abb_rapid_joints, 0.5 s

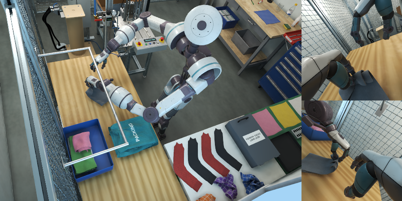R joints 19 68 -29 114 44 -38 27, 613 -373 162, 23 7 -97, 93 28 24, 71, tips 21 13 154, 30 103 154, 5 104 155. L joints 62 12 -76 77 49 -35 9, 712 -254 100, 15 -23 -96, -53 80 -28, 3, tips 19 -43 153, 31 -67 155, 6 -67 155. Torso joints 570. Base. Camera 949 876 1669, -36 -44 -82, -90 39 19
T_ROB_R: MoveAbsJ [18.8,68.5,-28.5,114.1,44.0,-37.8,26.9], vmax, fine, tool0;
T_ROB_R: g_MoveTo 70.7;
T_ROB_R: Set_thumb [21.2,12.5,153.6];
T_ROB_R: Set_index [30.1,103.4,154.5];
T_ROB_R: Set_middle [5.5,103.8,154.5];
T_ROB_L: MoveAbsJ [62.1,11.7,-76.0,76.7,49.4,-34.9,9.0], vmax, fine, tool0;
T_ROB_L: g_MoveTo 3.0;
T_ROB_L: Set_thumb [19.1,-43.4,153.1];
T_ROB_L: Set_index [30.8,-66.8,155.3];
T_ROB_L: Set_middle [5.9,-66.9,155.0];
Set_torso [569.6];
Set_base [0.0,0.0,0.0];

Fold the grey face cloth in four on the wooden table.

T_ROB_R: MoveAbsJ [18.8,68.5,-28.5,114.1,44.0,-37.8,27.0], vmax, fine, tool0;
T_ROB_R: g_MoveTo 70.8;
T_ROB_R: Set_thumb [21.3,11.8,153.2];
T_ROB_R: Set_index [30.0,103.3,155.2];
T_ROB_L: MoveAbsJ [61.0,12.4,-76.1,77.4,48.2,-34.5,9.3], vmax, fine, tool0;
T_ROB_L: g_MoveTo 0.2;
T_ROB_L: Set_thumb [23.2,-63.8,146.4];
T_ROB_L: Set_index [29.3,-52.8,149.8];
T_ROB_L: Set_middle [6.0,-59.8,151.3];
Set_base [0.0,0.1,0.0];
